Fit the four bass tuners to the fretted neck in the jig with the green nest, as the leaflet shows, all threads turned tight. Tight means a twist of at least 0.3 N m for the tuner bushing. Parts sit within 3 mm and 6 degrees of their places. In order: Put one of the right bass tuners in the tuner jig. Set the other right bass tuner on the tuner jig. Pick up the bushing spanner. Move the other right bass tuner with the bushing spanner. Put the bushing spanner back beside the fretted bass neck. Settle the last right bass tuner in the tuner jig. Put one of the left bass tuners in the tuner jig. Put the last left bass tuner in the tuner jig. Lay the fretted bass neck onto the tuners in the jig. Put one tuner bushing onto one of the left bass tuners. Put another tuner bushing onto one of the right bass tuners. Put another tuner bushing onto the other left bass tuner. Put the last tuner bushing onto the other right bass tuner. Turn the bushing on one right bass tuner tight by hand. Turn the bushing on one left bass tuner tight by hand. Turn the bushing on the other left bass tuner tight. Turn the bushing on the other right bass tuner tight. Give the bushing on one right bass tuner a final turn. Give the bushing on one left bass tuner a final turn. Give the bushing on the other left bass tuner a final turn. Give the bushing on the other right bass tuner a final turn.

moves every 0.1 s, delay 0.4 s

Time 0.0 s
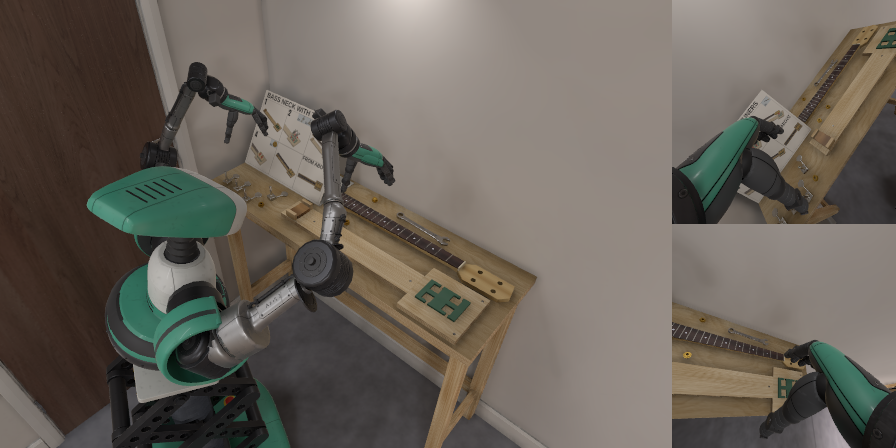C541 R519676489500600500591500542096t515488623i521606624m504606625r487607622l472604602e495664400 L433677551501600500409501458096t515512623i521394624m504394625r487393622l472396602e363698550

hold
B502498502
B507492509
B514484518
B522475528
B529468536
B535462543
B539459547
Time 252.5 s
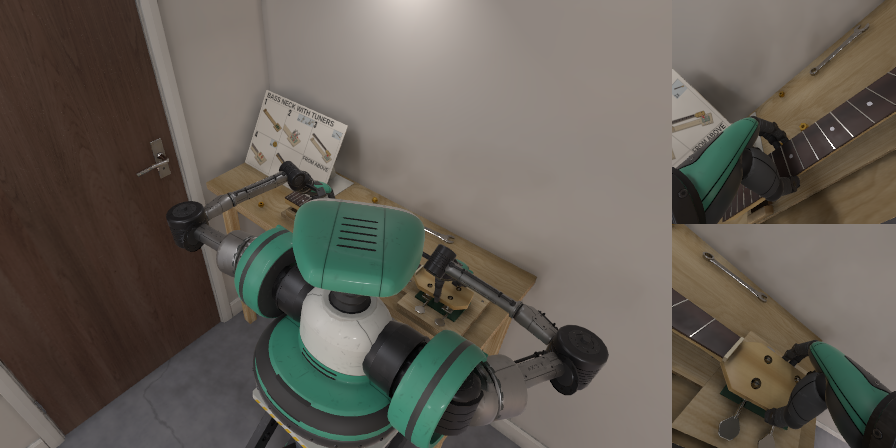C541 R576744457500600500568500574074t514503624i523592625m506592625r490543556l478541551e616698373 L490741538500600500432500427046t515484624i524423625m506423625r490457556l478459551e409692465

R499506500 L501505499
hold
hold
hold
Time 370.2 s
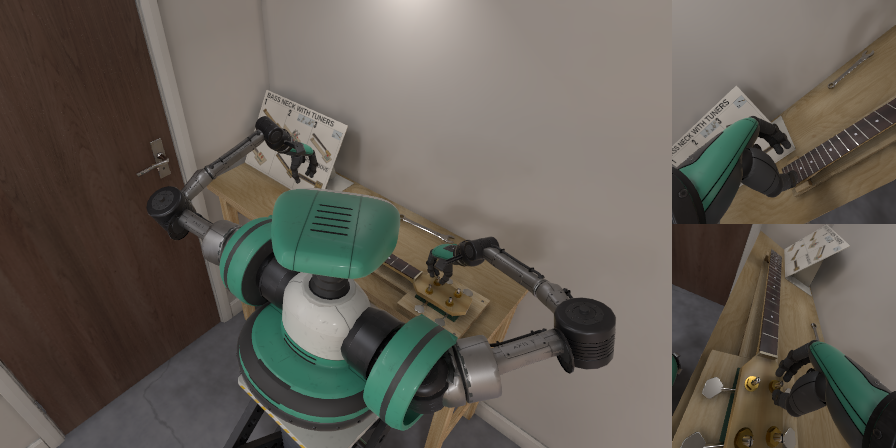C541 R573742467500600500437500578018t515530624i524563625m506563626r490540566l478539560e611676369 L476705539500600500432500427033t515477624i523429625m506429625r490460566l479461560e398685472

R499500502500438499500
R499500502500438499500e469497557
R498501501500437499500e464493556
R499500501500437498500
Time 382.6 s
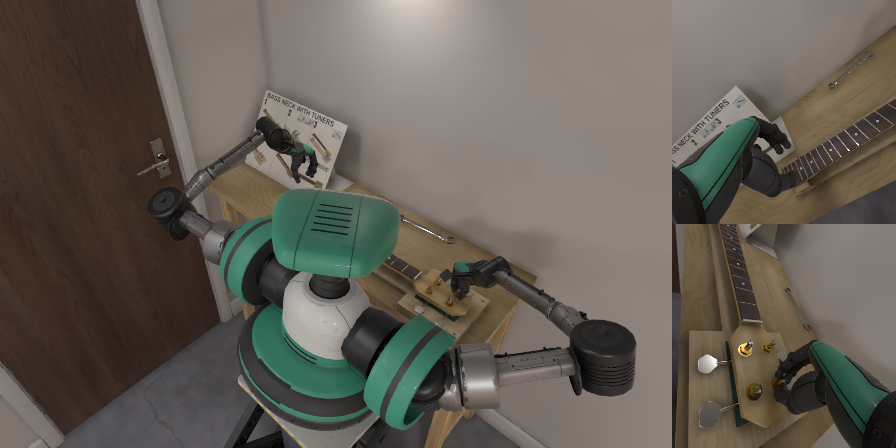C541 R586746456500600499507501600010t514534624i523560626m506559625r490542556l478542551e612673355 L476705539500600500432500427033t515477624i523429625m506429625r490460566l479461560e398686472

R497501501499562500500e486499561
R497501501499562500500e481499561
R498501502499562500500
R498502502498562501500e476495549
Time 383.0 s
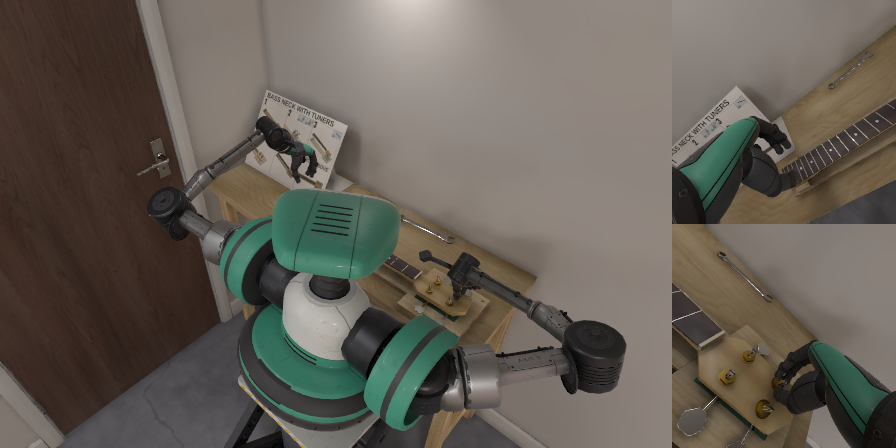C541 R585746456499600500570500571010t514535624i523560626m506559625r490542556l478542551e611677368 L476705539500600500432500427033t515477624i523429625m506429625r490460566l479461560e398686472

R498502501498562501500e470476546
R499502501499562500500e468472541
R500502502499557500500
R500502501499537500500e488503516
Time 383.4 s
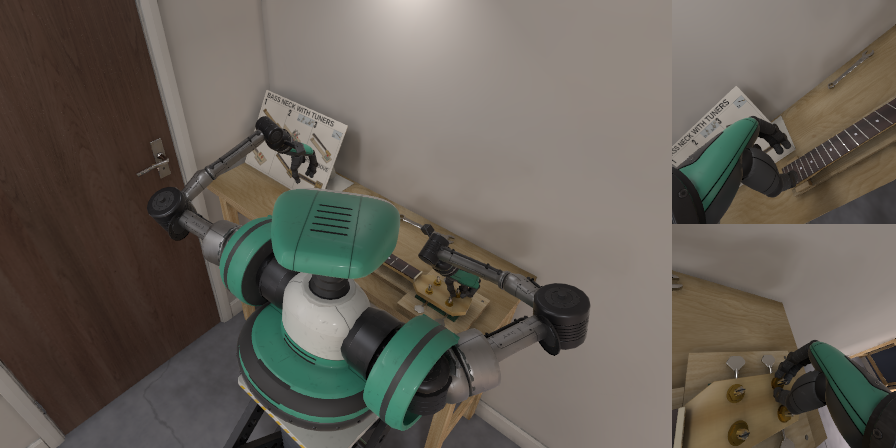C541 R585745456499600501600501494010t514534624i523560625m506559625r490542556l478542551e603677390 L476705539500600500432500427033t515477624i523429625m506429625r490460566l479461560e398686472

hold
hold
hold
R500501501t505513496i499493498
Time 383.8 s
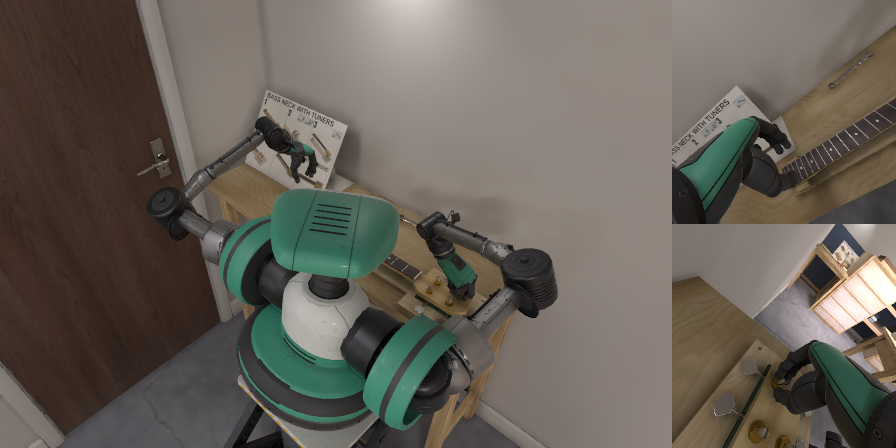C541 R585745456500600500562500422010t514534624i523559625m506559625r490542556l478542551e594671401 L476705539500600500432500427033t515477624i523429625m506429625r490460566l479461560e398686472

R500500501t502506498i499496499m500497499
R500498500500496501500t500499500i499500500m500500499
R500492500501476501500i500501500m500501500e501481493
R500487500501454500500t500498500i500501500m500502500e503467483
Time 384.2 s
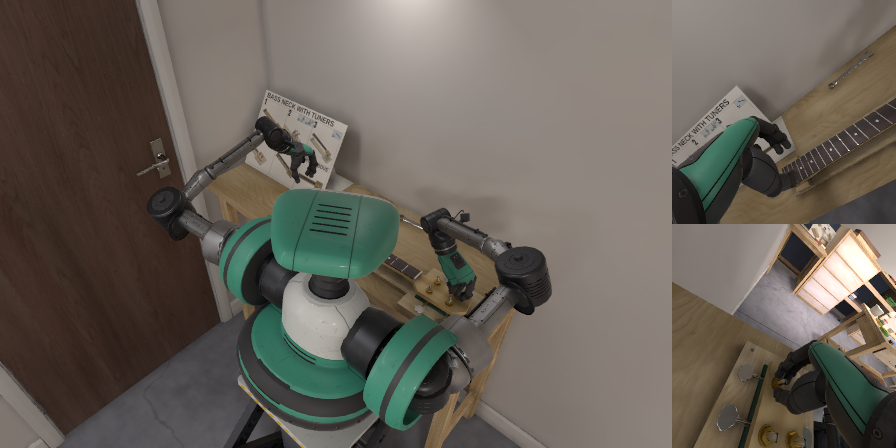C541 R585745456500600500561499420010t514534624i524560625m506559625r490542556l478542551e594671402 L476705539500600500432500427033t515477624i523429625m506429625r490460566l479461560e398686472

R500487499501442499500t500498500i500501500m500502500
R499494498501439500500i500502500m500503500r500499502l500499501
R500499498501439500500r500499504l501498505
R500500499501439500500t501499500l500499503
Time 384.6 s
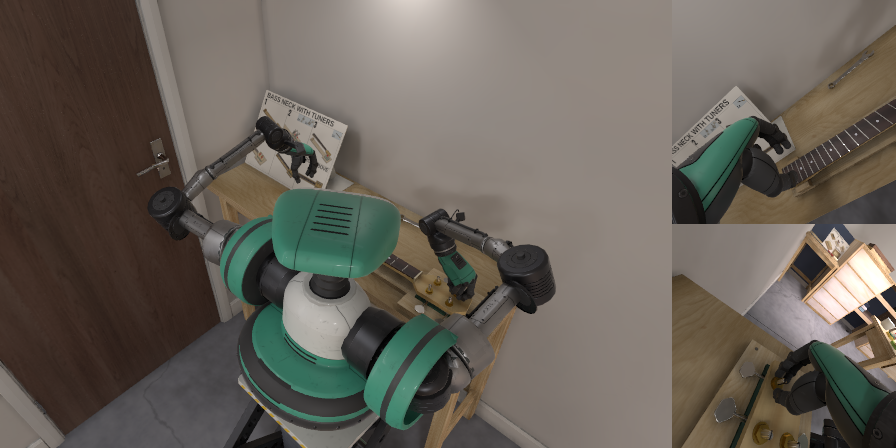C541 R585743457500600500582500443013t514533624i524561626m506560625r490542556l478542551e594664399 L476705539500600500432500427033t515477624i523429625m506429625r490460566l479461560e398686472

R500500499501439499500r500499506l501499505e520497450
R500499499501438499500l501499504
R500499499501438500500r500499505l501499504e515504445
R501500498501441500500r500500502
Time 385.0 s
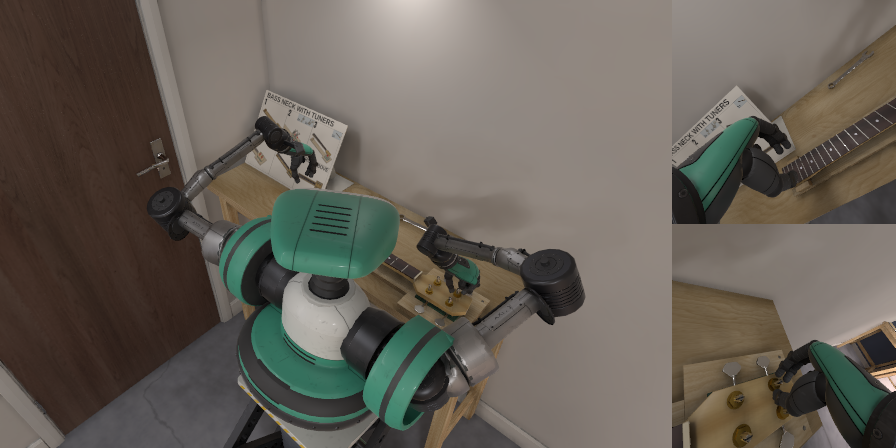C541 R585742456499600500594501534017t514531624i524563626m506563625r490541560l478540555e602659383 L476705539500600500432500427033t515477624i523429625m506429625r490460566l479461560e398686472

R502499499501449500500r500500502e505504465
R502499500501458501500l500500501
R502499501501464501500
R502500501501467501500
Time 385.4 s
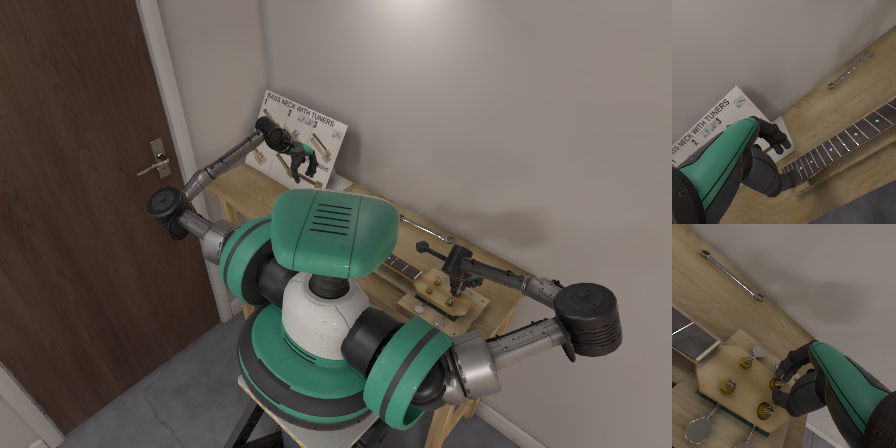C541 R584742456500600499546501589017t515531624i524563626m506563625r490540565l479539559e608660363 L476705539500600500432500427033t515477624i523429625m506429625r490460566l479461560e398686472

R503500501501467500500e506519493
R503500501501467500500
R503500500501467500500
R502500500500462500500
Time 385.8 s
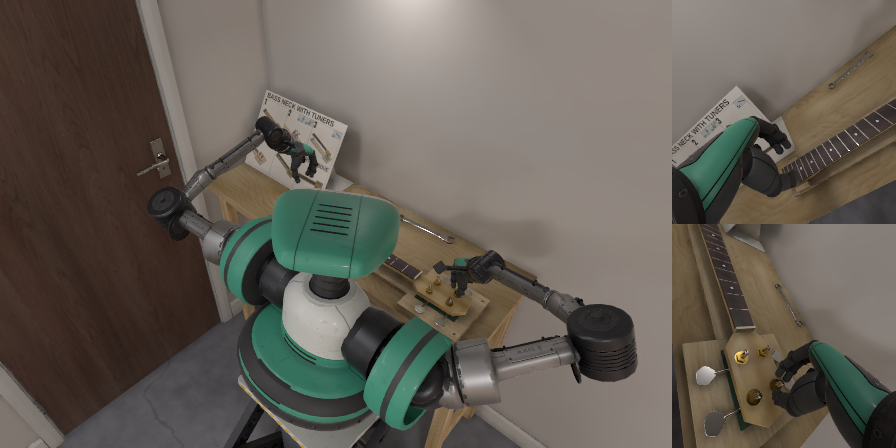C541 R585742456500600499493501600017t515531624i524563626m506563625r490540566l479539560e609661356 L476705539500600500432500427033t515477624i523429625m506429625r490460566l479461560e398686472

R501501500500456500500
R500501501500450500500e501523529
R501501501500444500500
R500500501500440500500e492512551
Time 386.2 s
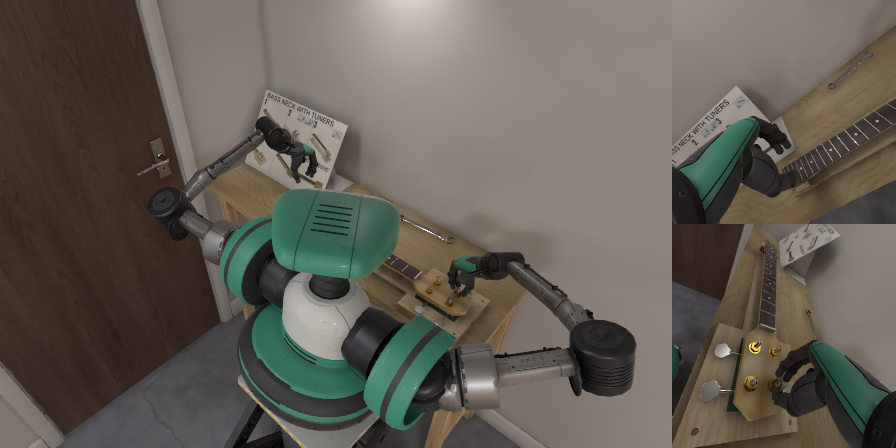C541 R585742456500600500448501585017t515531624i524563626m506563625r490540566l479539560e611672356 L476705539500600500432500427033t515477624i523429625m506429625r490460566l479461560e398686472

R499501501500438500500
R499500502500438499500e481504557
R499500501500438499500
R500500500500438499500e475499549
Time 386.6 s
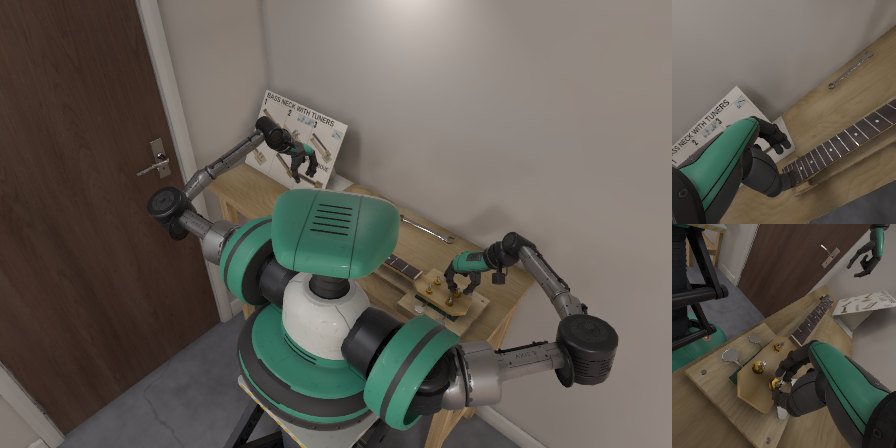C541 R585742456500600500404500527018t515531624i524563626m506563625r490540566l479539560e610680371 L476705539500600500432500427033t515477624i523429625m506429625r490460566l479461560e398686472

R500501500500438498500
R500502501500438497500e476493535
R499506500500438497500
R500508500500447498500
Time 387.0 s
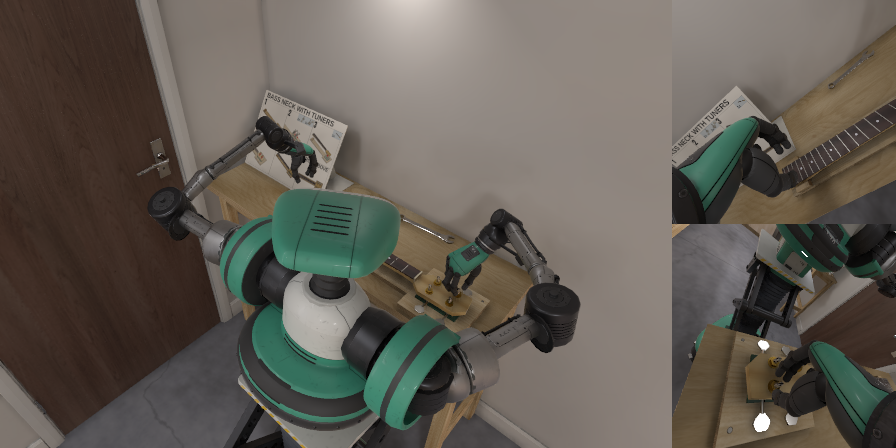C541 R585742456498600501423499436018t515531624i524563626m506563625r490540566l479539560e602681391 L476705539500600500432500427033t515477624i523429625m506429625r490460566l479461560e398686472

R501509500499469498500
R502507500499489498500e495498506
R501504500
hold
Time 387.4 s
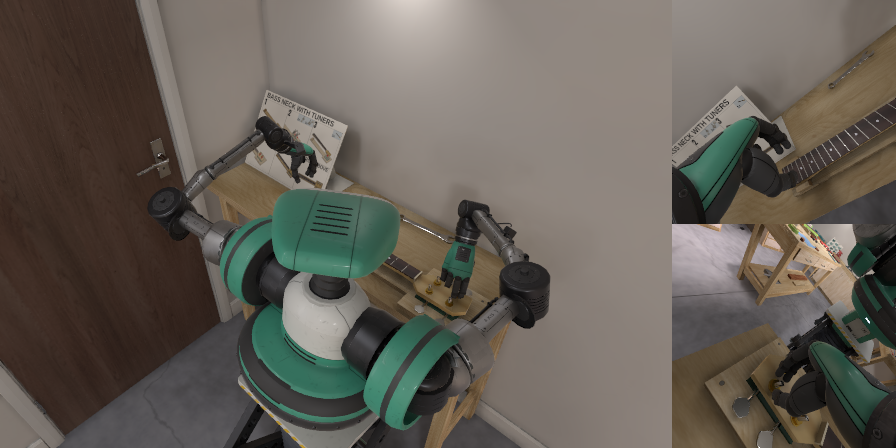C541 R585744456498600501483500401017t515531624i524563626m506563625r490540566l479539560e595680402 L476705539500600500432500427033t515477624i523429625m506429625r490460566l479461560e398686472

hold
Rt500504500i500495500m500495500
Rt500505500i500494500
Rt500502500m500495500
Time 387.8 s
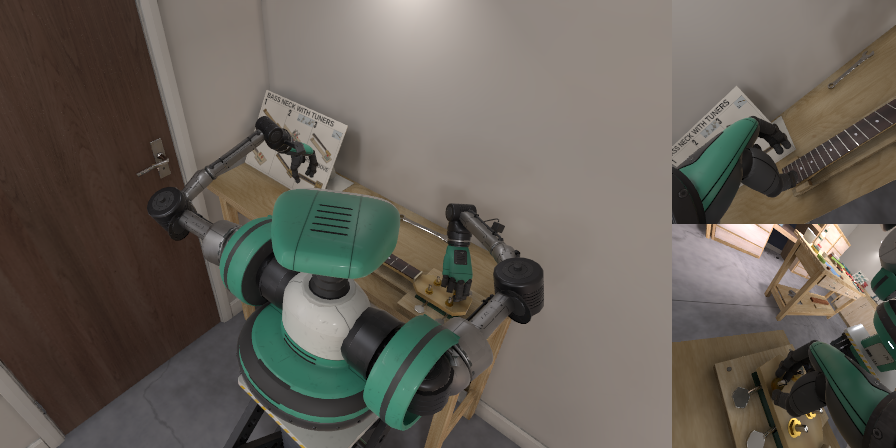C541 R585745456499600499493499400018t515530624i524563626m506563625r490540566l479539560e594680403 L476705539500600500432500427033t515477624i523429625m506429625r490460566l479461560e398686472

Rt500499500i500492499m500495500
Ri500498499m500494500
Rm500494500
Rt500504499i499496499m500498499
Rt501510498i499494499m499497498r500500499l500500499
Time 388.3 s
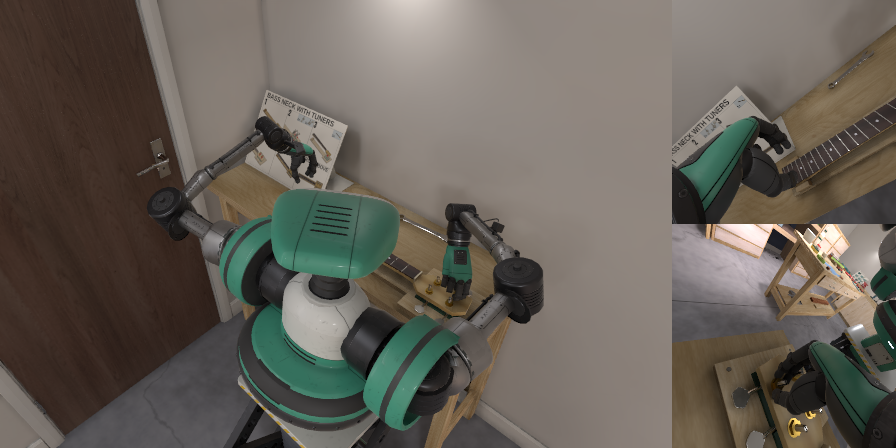C541 R585745456499600499493499400013t515531625i524560626m506558626r490540566l479539560e594679403 L476705539500600500432500427033t515477624i523429625m506429625r490460566l479461560e398686472

R502502501501500499500t501515496i498491498m499495497r500500497l500500497
Rt502517495i498490497m499493496l501500497
R502502501501509499500t502515495r500500497
R502502501501531500500t502516495m500492496r500500497l501501498
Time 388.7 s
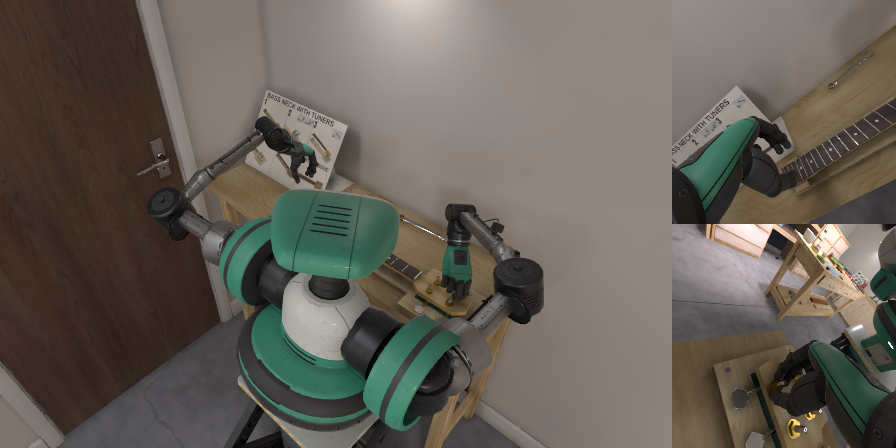C541 R585745456499600499493499400011t515531625i524558626m506556626r490540566l479539560e594680403 L476705539500600500432500427033t515477624i523429625m506429625r490460566l479461560e398686472

R502502501500551500500l501500498e511509486
R503502500500561500500r500500497l500500498
R503502500500563500500t505515496r500500497l500500498e523506467
R503502499500563500500
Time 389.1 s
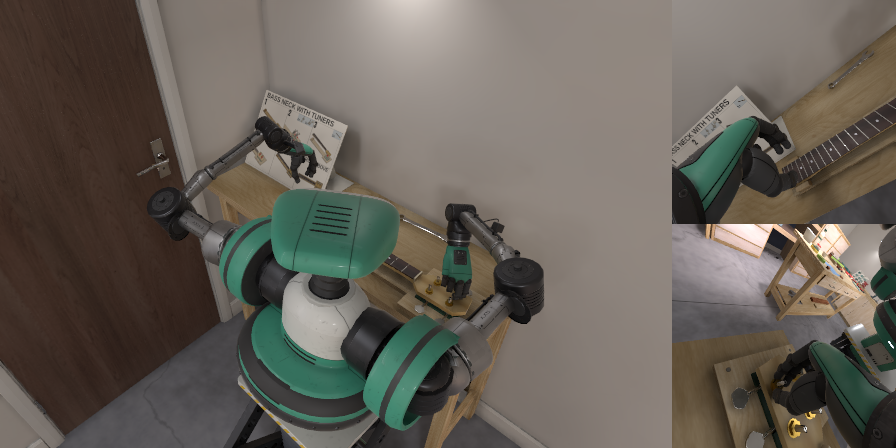C541 R585745456500600500477500403009t513533624i524557626m506556626r490540562l479539556e595681402 L476705539500600500432500427033t515477624i523429625m506429625r490460566l479461560e398686472

R503501499500563500500r500501497l500501498e526500451
R503501498500563500500
R503501498500563500500e520493442
R503501497500563500500t506515495r499501499l500501498
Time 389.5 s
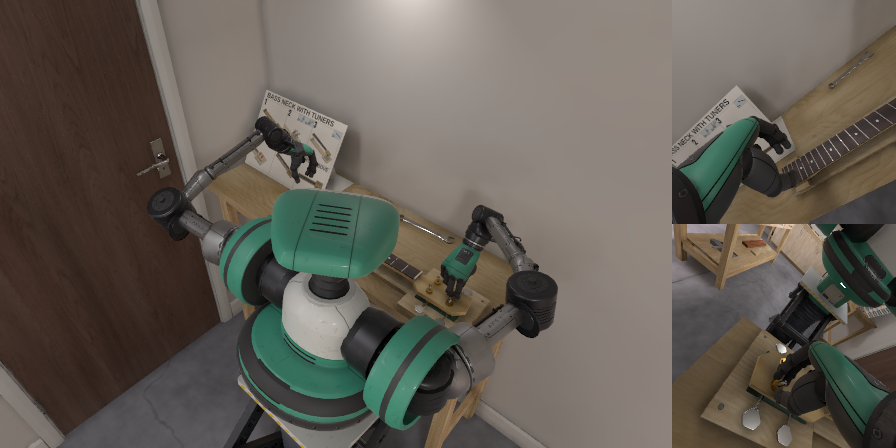C541 R585745457500600500418499443008t512533624i524557626m506556626r490540559l479540554e603683391 L476705539500600500432500427033t515477624i523429625m506429625r490460566l479461560e398686472

R502501497500561501500e509485447
R501501497500556501500
R500501497500551501500t507514496r500501499
R499501497501544501500e497470481 Le500501500
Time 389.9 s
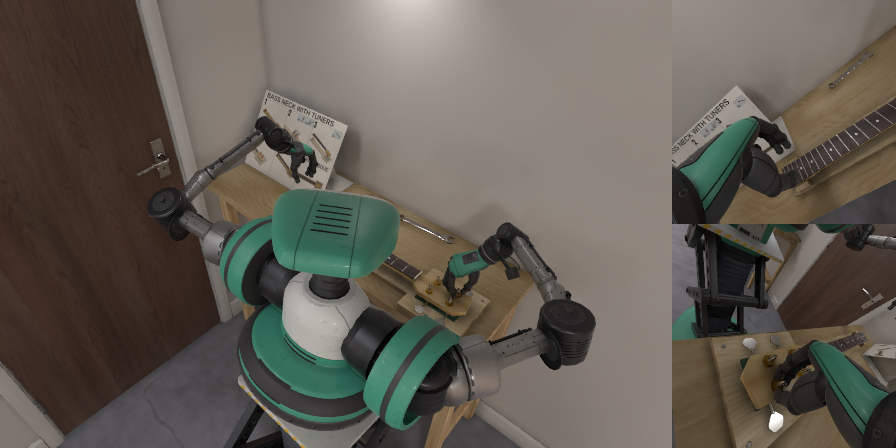C541 R585745457500600500403500524009t512533624i524557626m506556626r490541557l479541552e611681370 L476705539500600500432500427033t515477624i523429625m506429625r490460566l479461560e398686472

R498500497501538501500
R498500497500534500500e494471497
R497501497499533500500e497488499
R497501497498535501500i497489496r500501500e503510496
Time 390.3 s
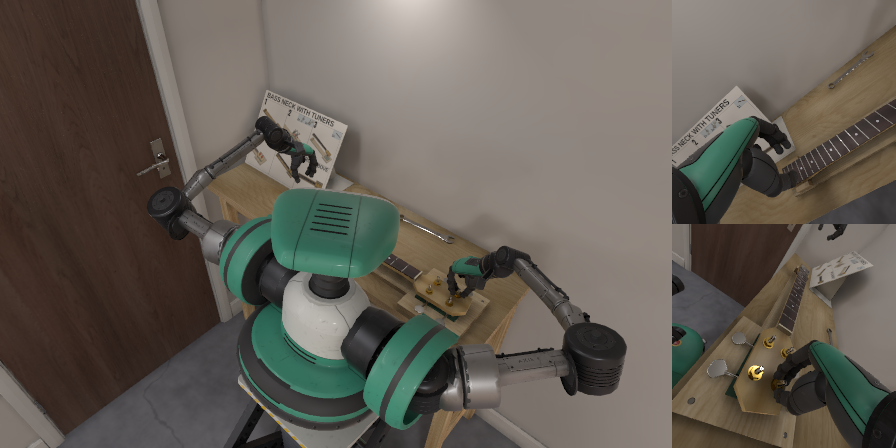C541 R585746457500600500446500584009t513533624i524557626m506556626r490542556l478541551e611673357 L476705539500600500432500427033t515477624i523429625m506429625r490460566l479461560e398686472

R497501497499538501500e505524499 Le499500500
R497502498500541501500e505527505
R497502498500547500500
R496502499499555501500
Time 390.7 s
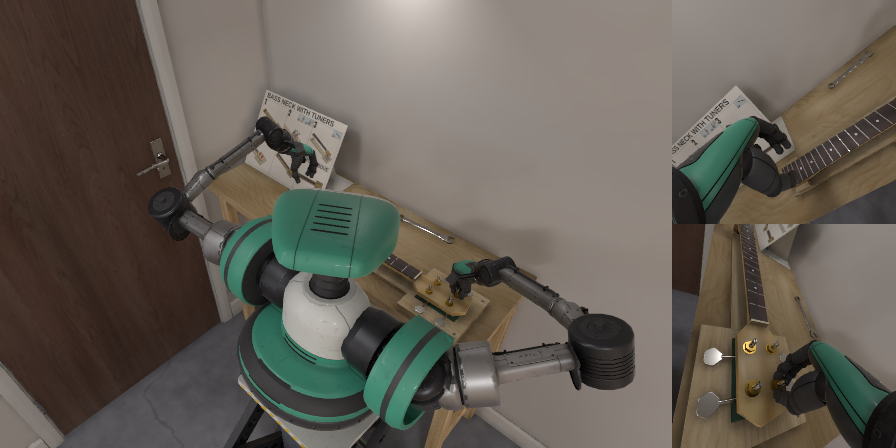C541 R586746456500600500490500600009t513533624i525557626m506556626r490542556l478541551e610667356 L476705539500600500432500427033t515477624i523429625m506429625r490460566l479461560e398687472

R496502499499561501500e493501552
R496502500499563501500e488501559
R496502500499563500500t507514496e483499560
R496502501499562501500e479504557
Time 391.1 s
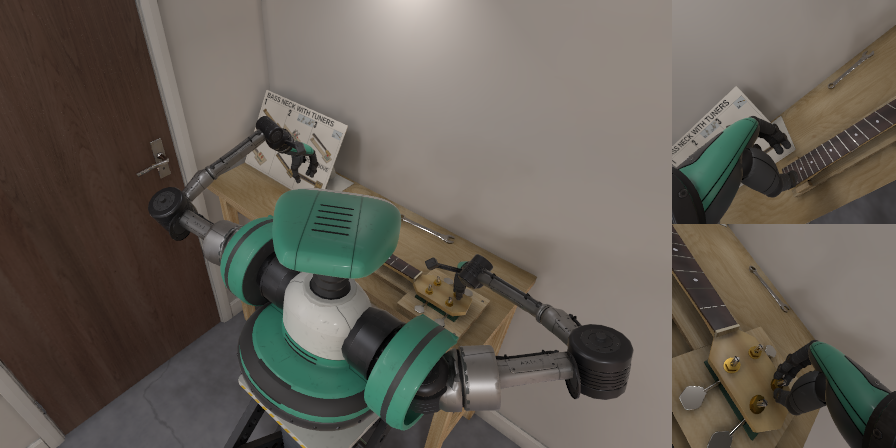C541 R586746456500600500548500588009t514533624i524558626m506556626r490543556l478541551e611675362 L476705539500600500432500427033t515477624i523429625m506429625r490460566l479461560e398686472

R497503501499562501500e477503551
R497503501498562501500e473490546
R497503501498562501500e469478542
R498503502499561500500e471483535
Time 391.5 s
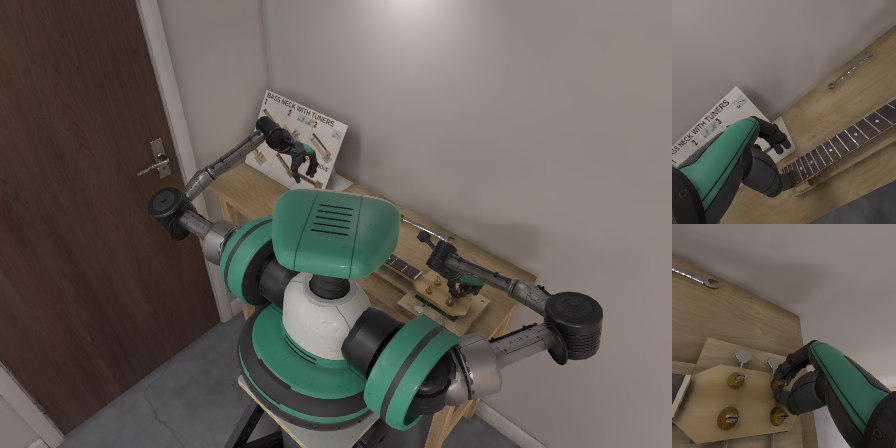C541 R585745456500600501598500521009t513533624i524557626m506556626r490543556l478541551e606675384 L476705539500600500432500427033t515477624i523429625m506429625r490460566l479461560e398686472

R498503502500544500500t508515495m499490495
hold
R499503501501505501500
hold
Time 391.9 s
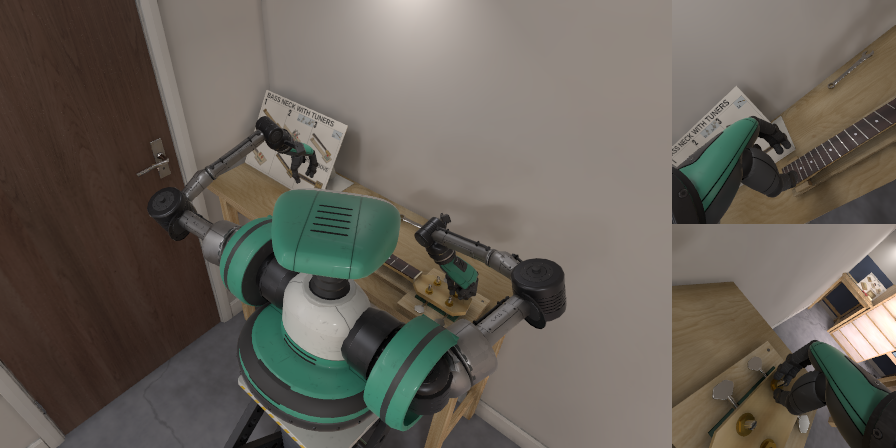C541 R585745456500600499574500433009t513533624i524557626m506556626r490543556l478541551e595669400 L476705539500600500432500427033t515477624i523429625m506429625r490460566l479461560e398686472

hold
R499501501t505509498i498494498m500494497
R499499501500496501500t501501500i500499500m500499500
R499493501501477501500t500499500i500501500m500501500e502486493
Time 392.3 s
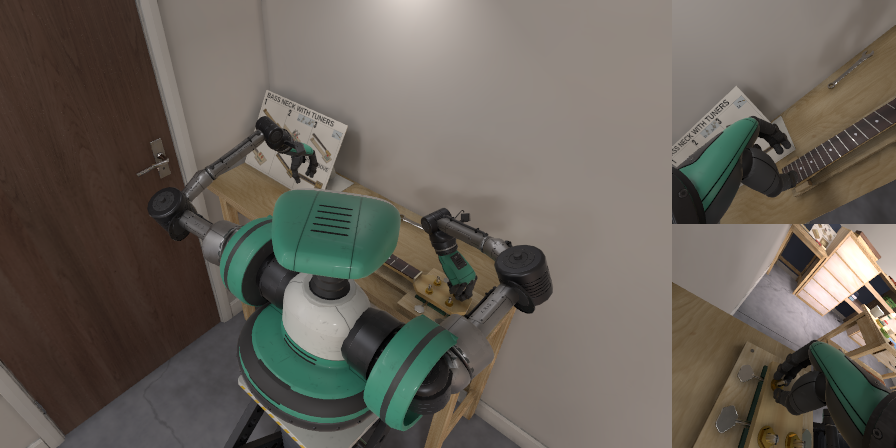C541 R585745456500600500561500421009t514533624i524557626m506556626r490543556l478541551e593670402 L476705539500600500432500427033t515477624i523429625m506429625r490460566l479461560e398686472

R499488501501455500500t500498500i500501500m500502500e508477482
R499489500502441499500t500497500i499500499m500502499e512474472
R499495499501438499500t500496500i500503500m500504500e516480466
R500498499501439500500i500505500m500506500r500500503l501498503e518484460
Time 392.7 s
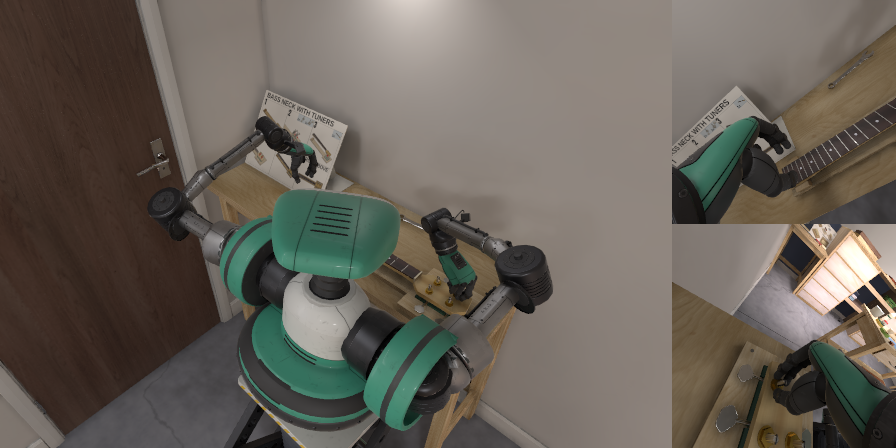C541 R585745456499600499564500423010t514532625i525559627m506557627r490543556l478541551e594668401 L476705539500600500432500427033t515477624i523429625m506429625r490460566l479461560e398686472

R501499499501439500500t501500500i500504500m500504500r500498506l500498505
R500500498501439500500m500502499r500496505l500499504e520496449
R500499499501438500500t501502500i500500499r500498505l500499506e518498445
R500499499501438500500r500501503
